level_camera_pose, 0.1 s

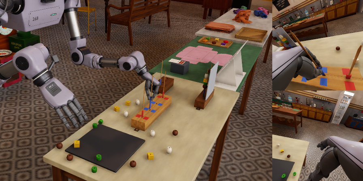R -188 524 906, 20 93 31, 75 6 -66, 96, tips 15 -12 123, 26 105 124, 5 106 125, -16 106 122, -40 102 103. L 121 733 1463, -5 97 -25, -100 -6 -3, 0, tips 15 -38 124, 21 -52 125, 5 -44 64, -12 -43 57, -28 -39 52. Base. Camera 857, 2 43 90, 100 -6 0
R453631476520593531575506434096t500500500i500500500m500500500r500500500l500500500 L530683616495597475400494497000t500500500i500500500m500500500r500500500l500500500 B500500500

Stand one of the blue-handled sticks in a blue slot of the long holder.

L530686616495597475400494497000t501493498i499507497l500501501
